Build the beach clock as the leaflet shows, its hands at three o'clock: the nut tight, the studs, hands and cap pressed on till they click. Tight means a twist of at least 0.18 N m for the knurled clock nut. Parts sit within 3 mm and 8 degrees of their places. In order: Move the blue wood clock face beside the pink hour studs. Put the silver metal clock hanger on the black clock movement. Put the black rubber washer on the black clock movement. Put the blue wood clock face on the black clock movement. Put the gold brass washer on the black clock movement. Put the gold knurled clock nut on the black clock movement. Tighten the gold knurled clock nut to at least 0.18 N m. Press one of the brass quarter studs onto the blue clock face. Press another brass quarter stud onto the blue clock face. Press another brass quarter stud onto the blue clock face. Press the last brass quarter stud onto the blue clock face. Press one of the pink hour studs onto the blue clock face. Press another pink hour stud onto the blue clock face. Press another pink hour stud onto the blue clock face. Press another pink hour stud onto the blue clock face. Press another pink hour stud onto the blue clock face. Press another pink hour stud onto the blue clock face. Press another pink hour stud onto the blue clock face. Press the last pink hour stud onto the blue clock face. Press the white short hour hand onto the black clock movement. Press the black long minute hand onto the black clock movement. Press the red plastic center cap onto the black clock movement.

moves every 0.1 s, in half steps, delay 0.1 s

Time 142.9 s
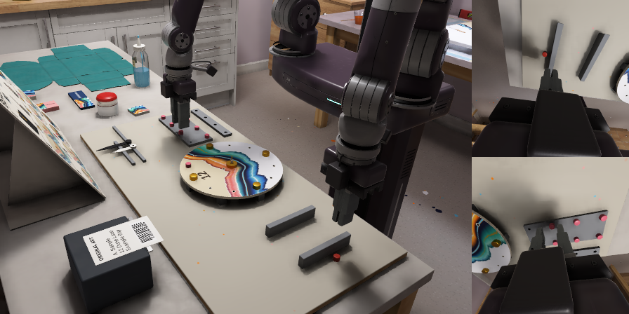C531 R464629503500600499446501584027e493510518 L547620394500600500444500583003e566502423

R501510503
R500502500
hold
hold
R502514501
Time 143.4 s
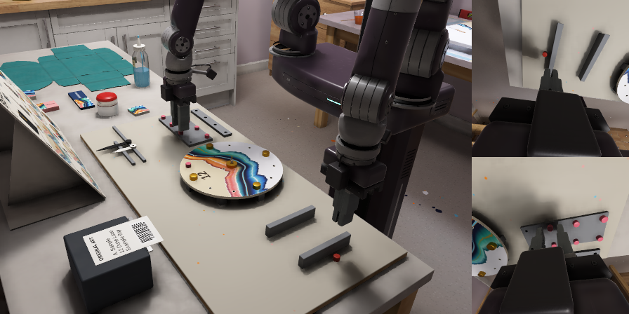C531 R464631503500600500446500584027e492511518 L547620394500600500444500583003e566502424

R502526501
R502518501
R500506500
hold
R501498503
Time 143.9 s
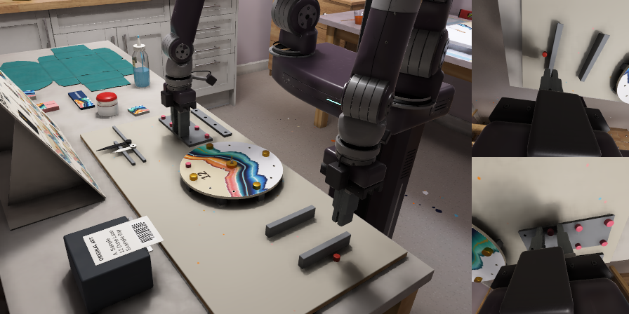C531 R464635503500600500445500584027e490514517 L547620394500600500444500583003e566502424

R501498503500500500480
hold
hold
hold
R502496501
R502486501500500500496
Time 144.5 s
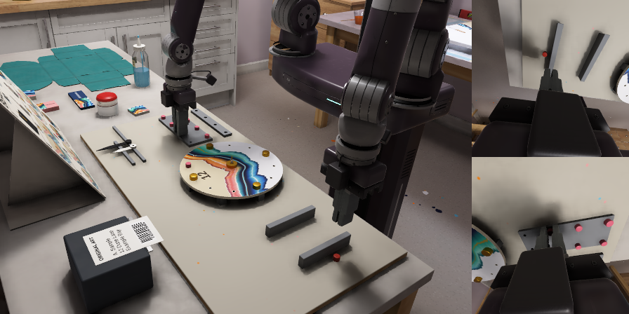C531 R464635503500600500446500584011e490514517 L547620394500600500444500583003e566502424

R503478497
R509476484
R514478467
R519478443
R528478423
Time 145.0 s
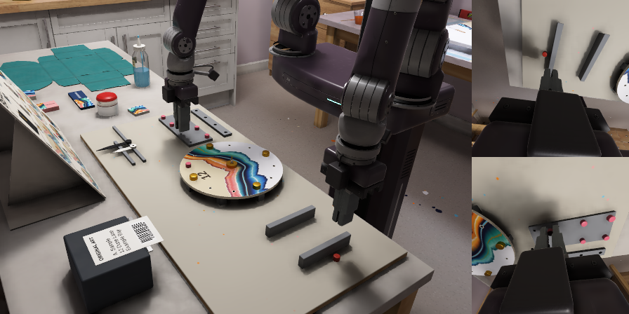C531 R466629496500600501446499584011e495510513 L547620394500600500444500583003e566502424

R532482414
R532484412
R529486419
R525488428
R520496446
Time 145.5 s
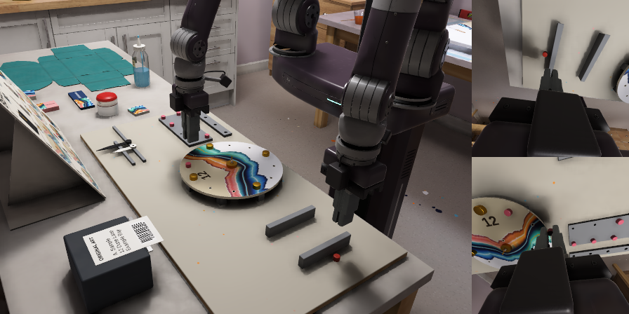C531 R474625473500600501446499584011e502510502 L547620394500600500444500583003e566502424

R514502462
R508508482
R502512494
R502510501
hold
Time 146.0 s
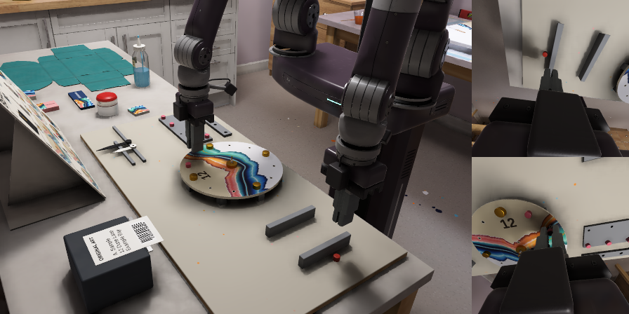C531 R476627467500600501446500584011e503513498 L547620394500600500444500583003e566502424

hold
hold
R499504502
R497510501
R497512501
R499510502497500501500
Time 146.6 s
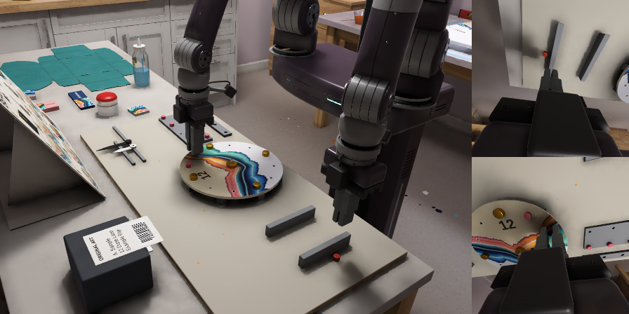C531 R476629467500600501445500584011e502514498 L547620394500600500444500583003e566502424

R501510503
R501508503
hold
hold
R501500503
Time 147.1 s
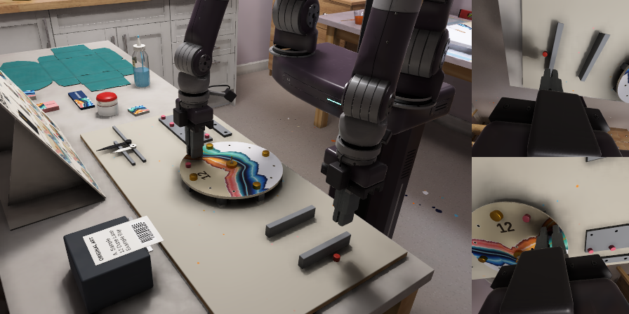C531 R476630467500600499445500584011e501515497 L547620394500600500444500583003e566502423

R501498503500500500516
hold
hold
hold
R501496503
R501484503
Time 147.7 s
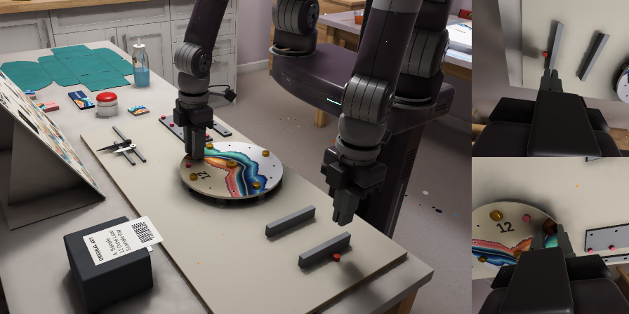C531 R476630467500600500445500584027e502515498 L547620394500600500444500583003e566502424

R501474507
R504476521
R507484540
R513492568
R517498589
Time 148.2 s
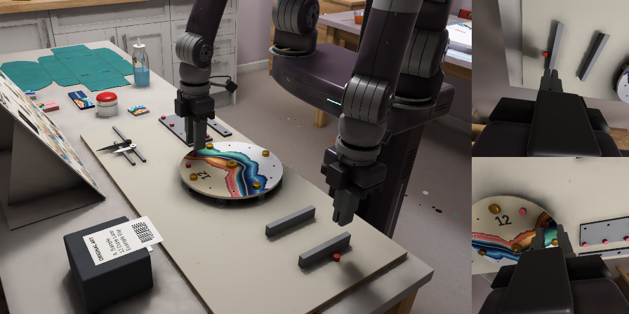C531 R477626474500600499445501584027e503509504 L547620394500600500444500583003e566502424

R518500596
R517502594
R514508575
R513516553503500499500
R506520528
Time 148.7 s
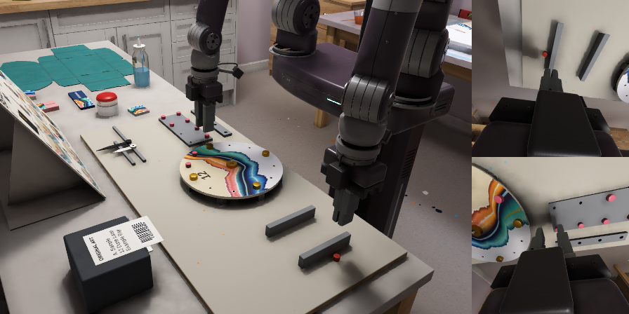C531 R481627496500600499445501584027e503506514 L547620394500600500444500583003e566502423

R502520512
R501512503
R501504503
hold
hold
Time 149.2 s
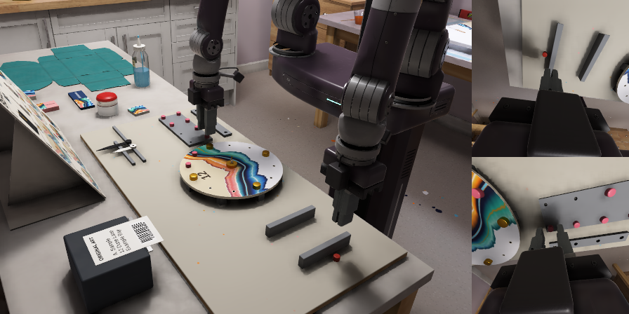C531 R481631499500600500445500584027e501508514 L547620394500600500444500583003e566502423

hold
R502514501
R504526502
R503518503
R501506503
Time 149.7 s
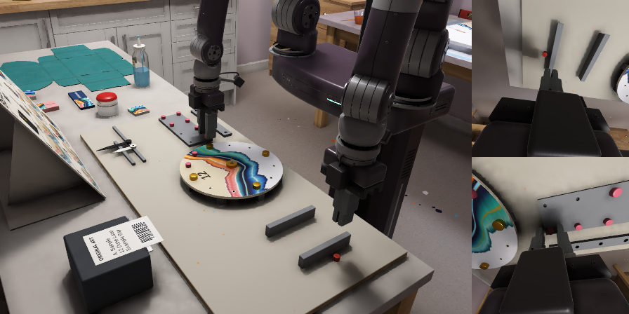C531 R482635499500600500445500584027e499511512 L547620394500600500444500583003e566502424

hold
hold
R502498501500500500480
hold
hold
hold
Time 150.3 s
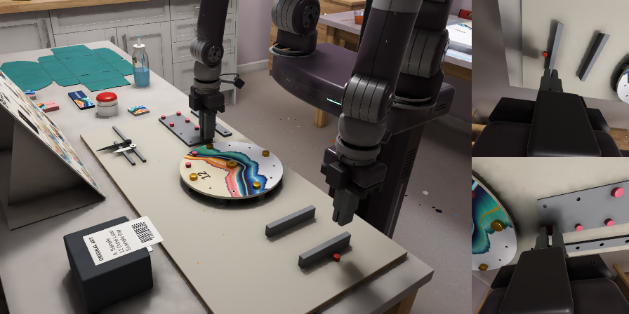C531 R482635499500600500445500584011e499511512 L547620394500600500444500583003e566502423

R501496503
R502482501499500502496
R506468496
R521462481
R536462461501500498500
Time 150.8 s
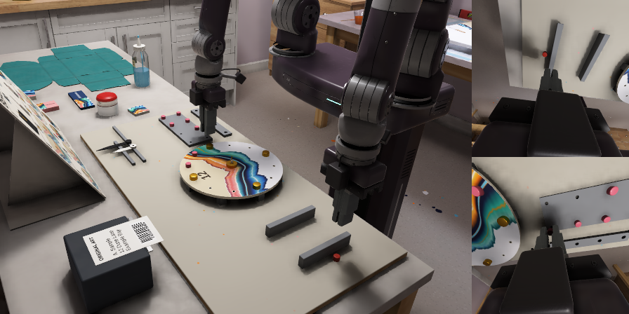C531 R484629497499600500445500584011e504506513 L547620394500600500444500583003e566502423

R548472442
R556482432
R551490441
R537498457
R522508479
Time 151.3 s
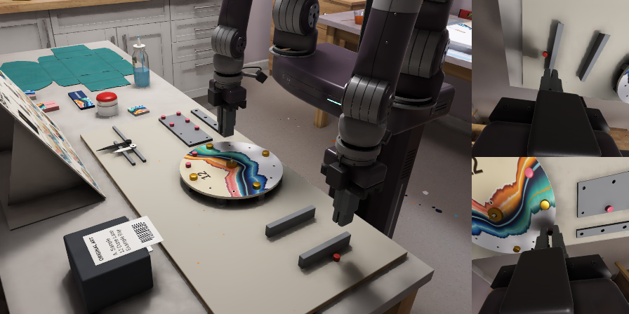C531 R496625482499600501445499584011e514504506 L547620394500600500444500583003e566502423

R509514493
R503510499
R500504500
hold
hold
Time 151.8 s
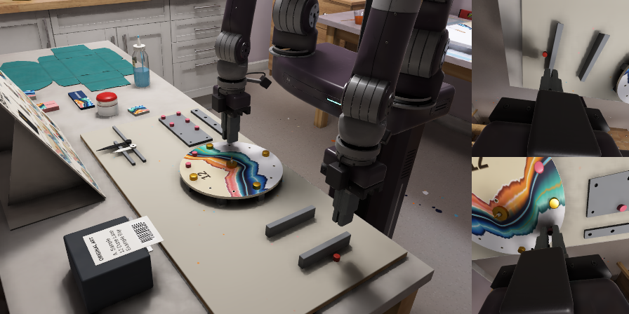C531 R497627481500600500445500584011e513506504 L547620394500600500444500583003e566502424

hold
R498504504
R498510504
R498512504
R501512503
R501510503
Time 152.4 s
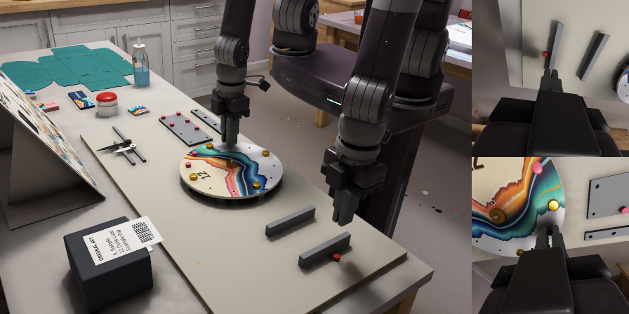C531 R496630481500600500445500584011e512507502 L547620394500600500444500583003e566502423

R501508503
hold
R500504500
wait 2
R501500503
R501498503498500499516
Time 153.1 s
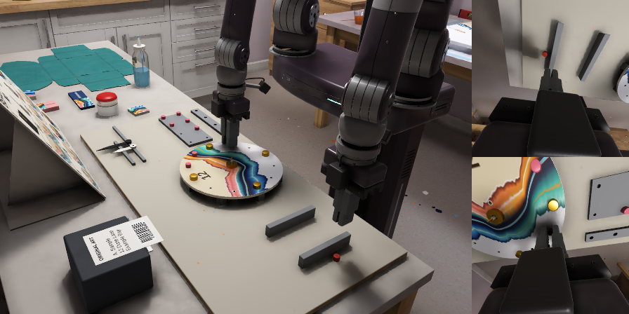C531 R497630481500600500445500584011e512508502 L547620394500600500444500583003e566502423

hold
hold
hold
R501496503
R501486503
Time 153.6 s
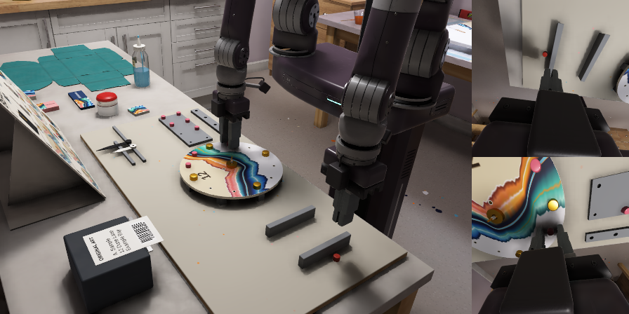C531 R497630481500600500445501584027e512508502 L547620394500600500444500583003e566502424

R498476504
R492476514
R482482527
R467492547
R453498565502500501500
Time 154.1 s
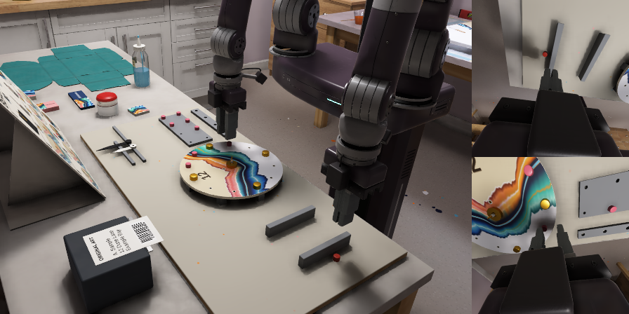C531 R492625487501600499445501584027e511504508 L547620394500600500444500583003e566502423

R445502575
R444504578
R447506575
R453506567
R465510553
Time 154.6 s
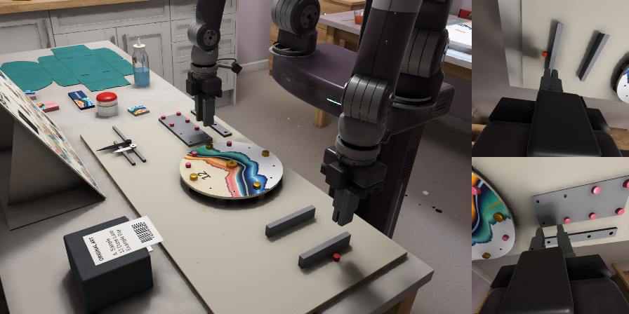C531 R478627506501600499445502584027e501505520 L547620394500600500444500583003e566502423

R476512536
R488516519
R497516507501500503500
R499510502
hold
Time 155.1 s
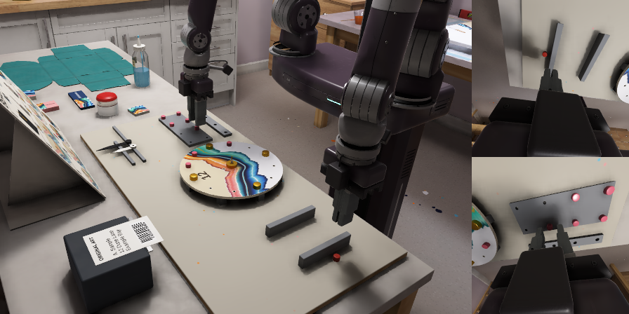C531 R474631511500600500445500584027e497508521 L547620394500600500444500583003e566502423

hold
hold
R500514500
R501526498
R501518498
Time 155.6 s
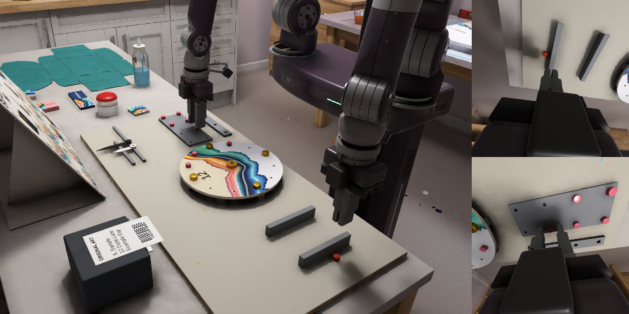C531 R474634510500600500445500584027e495510520 L547620394500600500444500583003e566502423

R500506500
hold
hold
R502498501500500500480
hold
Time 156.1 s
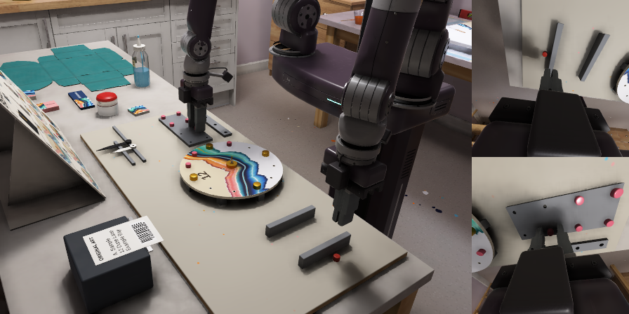C531 R474635510500600500445500584012e494511520 L547620394500600500444500583003e566502424

hold
hold
R501496503500500500496
R502486501
R506474496
R522472483
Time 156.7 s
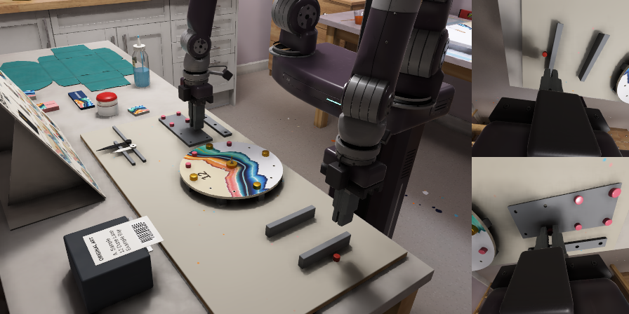C531 R474632510500600500445500584011e496509520 L547620394500600500444500583003e566502423

R542474467
R561474447
R573474433
R580478427
R582482428
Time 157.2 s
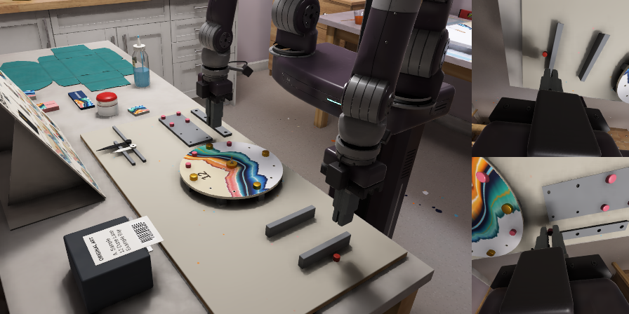C531 R493625493499600501445498584011e510503512 L547620394500600500444500583003e566502424

R581490430
R577498435
R563502448
R543504464497500497500
R525510482
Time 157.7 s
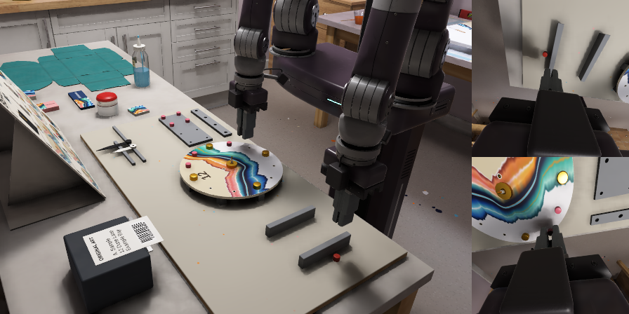C531 R508624479499600501445499584011e521503504 L547620394500600500444500583003e566502423

R511516494
R503512499
hold
R501500503
hold
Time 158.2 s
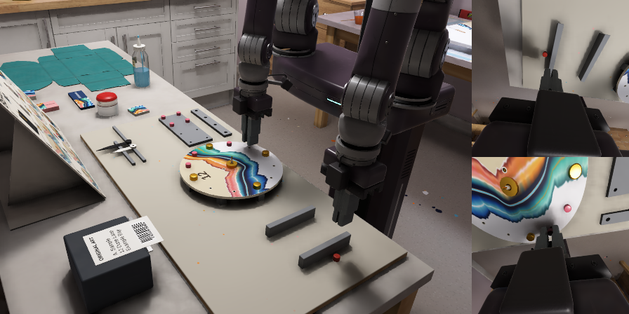C531 R509627478500600500445500584011e521505502 L547620394500600500444500583003e566502423

hold
hold
R499504502
R498510504
R500512504
R501510503
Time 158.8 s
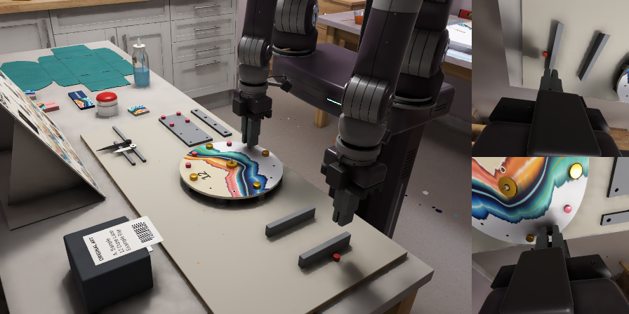C531 R509629478500600500445500584011e520506500 L547620394500600500444500583003e566502423

R501510503
R501508503
R501506503
hold
hold
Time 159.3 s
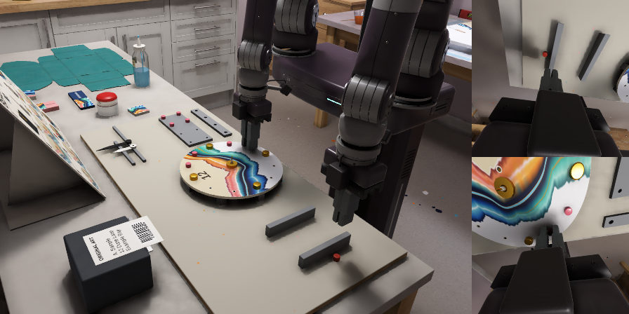C531 R509630478500600500445500584011e519507499 L547620394500600500444500583003e566502423

R501502503
R501498503500500500516
hold
hold
hold
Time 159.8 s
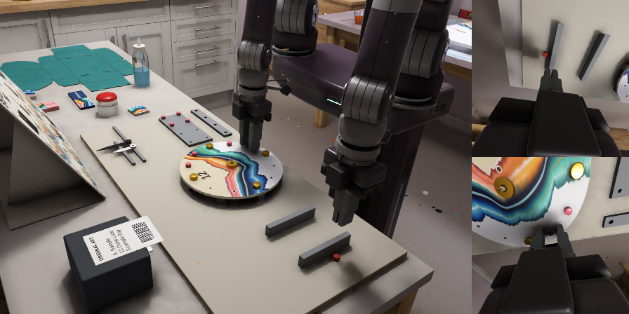C531 R509630478500600500445500584027e519507500 L547620394500600500444500583003e566502423

R501496503
R501486503
R498476504
R490476513
R476482527
R457492545
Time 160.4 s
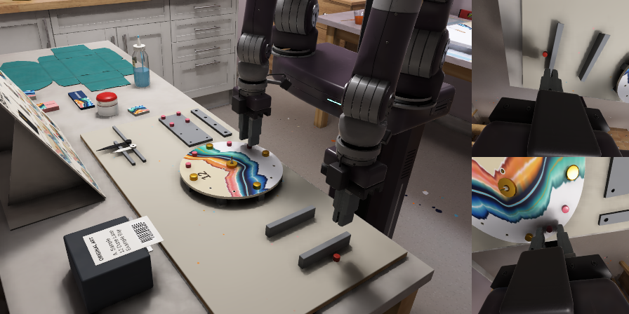C531 R507626480500600500445500584027e519503504 L547620394500600500444500583003e566502423

R442498562
R434500570
R431500573
R430502575
R430504575
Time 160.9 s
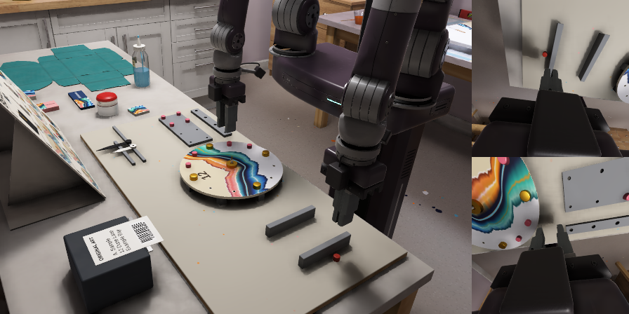C531 R491625497501600499445501584027e507503515 L547620394500600500444500583003e566502423

R430504575
R432504576503500503500
R436504571
R442504562
R456506549
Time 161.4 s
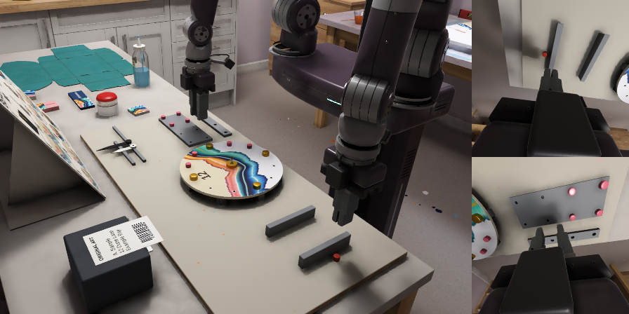C531 R472627516501600499445501584027e497505527 L547620394500600500444500583003e566502423

R471510533
R484514517
R495516507
R499510502
hold
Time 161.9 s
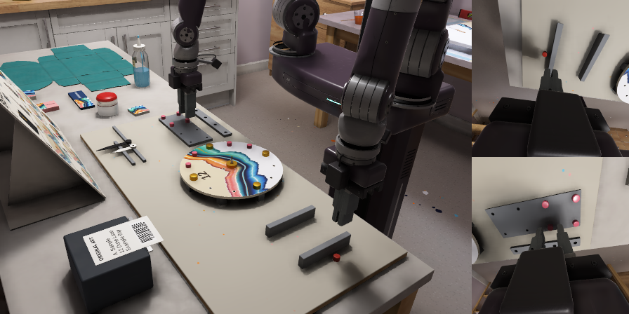C531 R466630522500600500445501584027e492509529 L547620394500600500444500583003e566502423

hold
hold
R504514502
R504526502
R501518503
